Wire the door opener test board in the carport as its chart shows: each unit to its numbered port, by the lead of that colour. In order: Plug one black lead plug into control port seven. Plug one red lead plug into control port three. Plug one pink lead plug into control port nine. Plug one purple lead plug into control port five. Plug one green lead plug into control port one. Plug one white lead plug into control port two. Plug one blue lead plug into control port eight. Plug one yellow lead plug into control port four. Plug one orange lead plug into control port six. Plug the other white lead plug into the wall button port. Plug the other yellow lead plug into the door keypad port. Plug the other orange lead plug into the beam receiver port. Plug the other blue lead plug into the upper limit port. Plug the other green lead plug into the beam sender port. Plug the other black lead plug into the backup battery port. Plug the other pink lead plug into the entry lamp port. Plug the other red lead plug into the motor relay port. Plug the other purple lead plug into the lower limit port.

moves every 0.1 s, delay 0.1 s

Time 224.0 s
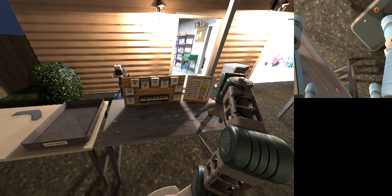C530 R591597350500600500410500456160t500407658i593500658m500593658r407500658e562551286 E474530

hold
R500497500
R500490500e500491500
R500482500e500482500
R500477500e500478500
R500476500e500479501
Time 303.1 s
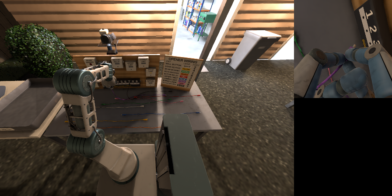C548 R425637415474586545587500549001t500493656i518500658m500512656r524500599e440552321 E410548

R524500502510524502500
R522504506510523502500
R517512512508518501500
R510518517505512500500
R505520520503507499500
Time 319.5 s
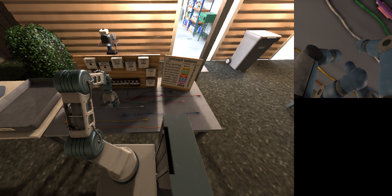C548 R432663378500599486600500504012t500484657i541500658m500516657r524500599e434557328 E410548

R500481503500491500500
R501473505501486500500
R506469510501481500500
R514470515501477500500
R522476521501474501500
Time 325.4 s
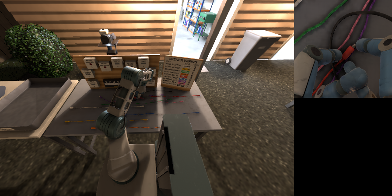C548 R481672418466594498494500600012t500484657i543500658m500516657r524500599e484575362 E410548

R522500501
R519500501
R514500501
R505500500500500498500
R495499499500500497500
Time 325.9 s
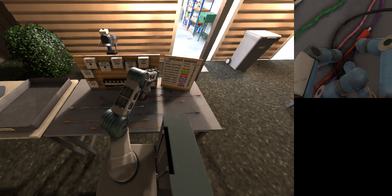C548 R491673419466594498494500600012t500484657i543500658m500516657r524500599e491578363 E410548

R488499499501500496500
R486499499501500495500
R485499499500500495500
R484499499500500495500
R487499500500500495500
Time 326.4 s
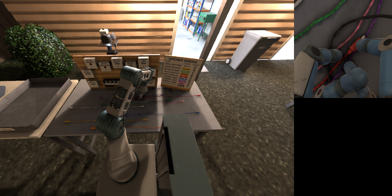C548 R484672418473596499494500600012t500484657i543500658m500516657r524500599e483574362 E410548

R491499499500500496500
R495500499
hold
hold
R499499501500500496500
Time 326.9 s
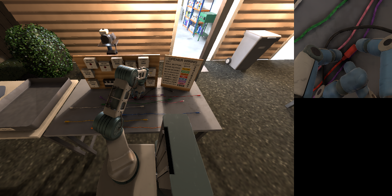C548 R481672418477597499494500600012t500484657i543500658m500516657r524500599e477572361 E410548

R498499501500501491500
R496499501501501487500
R496499501501500484500
R496500500501500485500
R496501500500500488500
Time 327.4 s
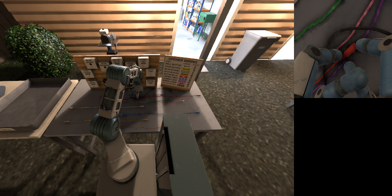C548 R480672419497600500495500600012t500484657i543500658m500516657r524500599e467570359 E410548

R498501500500500493500
hold
hold
hold
Ri499500500
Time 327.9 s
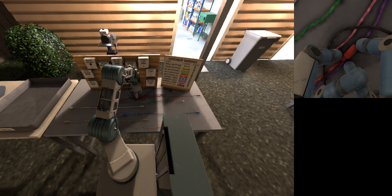C548 R480672419505600500495500600012t500484657i544500658m500516657r524500599e461570359 E410548

hold
R500502499i498500500
hold
hold
hold
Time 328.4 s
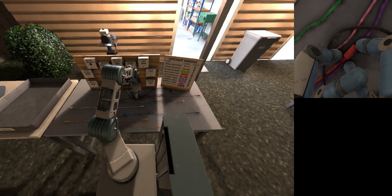C548 R479672419505600500495500600012t500484657i543500657m500516657r524500599e461570359 E410548

hold
R501502500500500500500
R501502500500500501500i499500500
hold
Ri500500501
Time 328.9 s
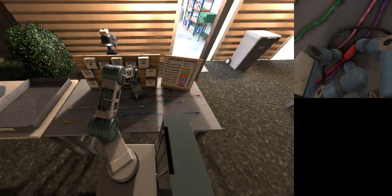C548 R480672419503600501495500600012t500484657i543500657m500516657r524500599e462570359 E410548

hold
hold
Rt500504500m500495498
hold
Rt500505499i500500499m500495498
Rt500507498m500495498
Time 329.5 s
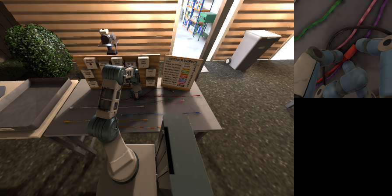C548 R480672419503600501495500600005t500488657i543500658m500512656r524500599e462570359 E410548

Rt500507497
Rt500507497m500495498
hold
Rt500505498i498500501
Rm500494497
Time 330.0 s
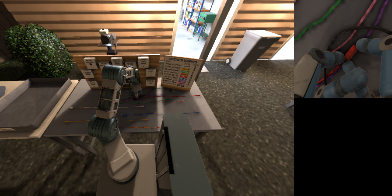C548 R480672419503600501495500600002t500491657i544500657m500512656r524500599e462570359 E410548

hold
hold
R500498500i499500500
R500494500
R499488500
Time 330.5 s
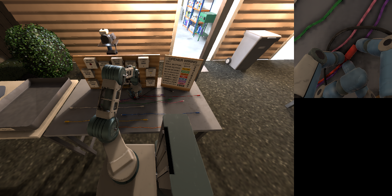C548 R480672419503600500495500600002t500491657i543500658m500512656r524500599e462570358 E410548

R499484500i499500499
R500486500
R500490500
R500495500
hold
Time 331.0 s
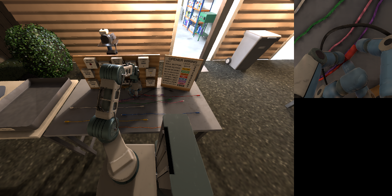C548 R480665419504600501495500600002t500491657i543500657m500512656r524500599e461567356 E410548

R500500500
hold
Ri492500501
Ri494500502
hold
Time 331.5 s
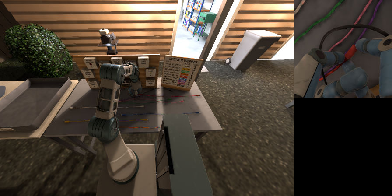C548 R480665419504600500495500600002t500491657i541500658m500512656r524500599e461567356 E410548

hold
Ri498500500
hold
hold
hold
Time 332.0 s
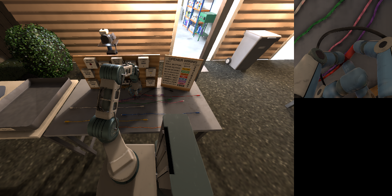C548 R480665419504600500495500600002t500491657i538500659m500512656r524500599e461567356 E410548

hold
hold
Ri492500500
Ri493500501
Ri494500501
Ri493500501
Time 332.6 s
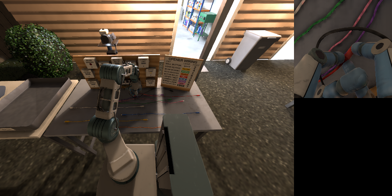C548 R480665419504600500495500600002t500491657i532500660m500512656r524500599e461567356 E410548

Ri492500500
hold
hold
hold
hold
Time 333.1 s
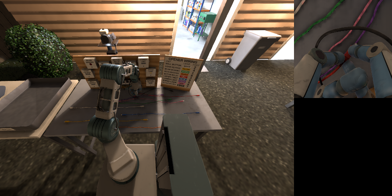C548 R480665419504600500495500600002t500491657i526500660m500512656r524500599e461567356 E410548

hold
hold
hold
R500493500
R499485500
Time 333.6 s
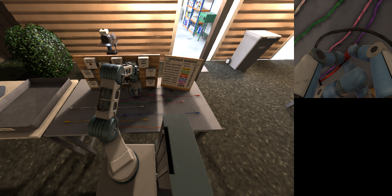C548 R480665419504600500495500600002t500491657i526500660m500512656r524500599e461567356 E410548

R497474499500502501500
R493466500500505503500
R484467499500512506500
R476474498500520509500
R471480498501524511500
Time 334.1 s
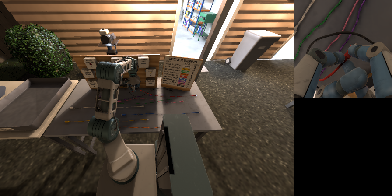C548 R474650418498600501508499600002t500491657i526500660m500512656r524500599e460562352 E410548

R470484498502525512500
R470486497504525513500
R469487497505525512500
R468487496506525511500
R468489496507525511500
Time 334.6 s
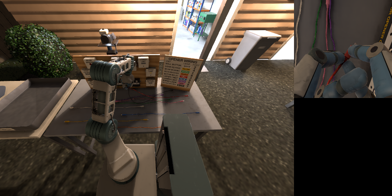C548 R458642418480597513553499585002t500491657i526500660m500512656r524500599e459557344 E410548

R468491496508525510500
R469493496508525509500
R468495496509525508500
R467496496510525506500
R467496496511525505500
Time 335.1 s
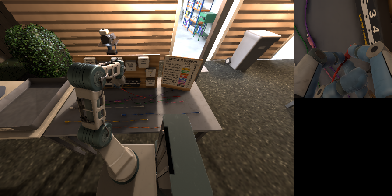C548 R440638416477589539586500551002t500491657i526500660m500512656r524500599e449551328 E410548

R467497497511524504500
R468501500511524503500
R470506504510523501500
R476512510508517500500
R484517515506511500500
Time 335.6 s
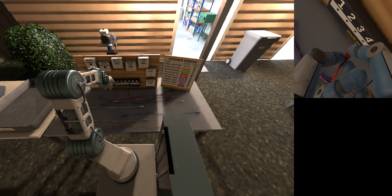C548 R424638418493578562599501511002t500491657i526500660m500512656r524500599e435550316 E410548

R493520517504506499500
R496519516
R498516514
R500512511500500500500
R500506506
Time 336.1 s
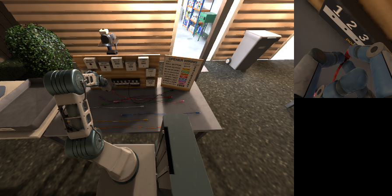C548 R421647426498576565600500503002t500491657i526500660m500512656r524500599e429555324 E410548

hold
hold
R501502503499500500500
R502504506498501500500
R503505509497502500500
